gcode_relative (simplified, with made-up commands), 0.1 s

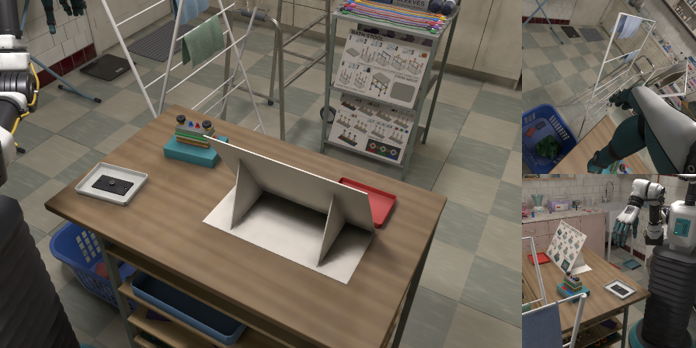R 604 -88 421, 0 0 -100, 100 0 0, 96, tips 15 -12 123, 21 106 124, 4 106 125, -13 107 122, -28 104 102. Base. Camera -614 -804 993, 75 11 -65, 14 -99 -1

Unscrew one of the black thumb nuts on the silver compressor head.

G91 G1 X1.3 Y-2.3 Z-1.7
